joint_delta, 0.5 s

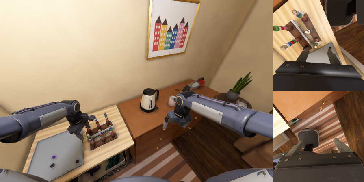R joints 7 4 11 112 -23 67 14, 364 -253 1063, 0 -1 -100, 0 -100 1, 110. L joints -1 9 -9 111 -21 59 -97, 381 302 1019, 0 0 -100, -99 17 0, 65. Torso joints 532. Base. Camera 60 -4 1567, 80 -4 -60, -5 -100 0

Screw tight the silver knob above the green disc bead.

R500501500499500500500500 L453364539591491578570545 B500500500
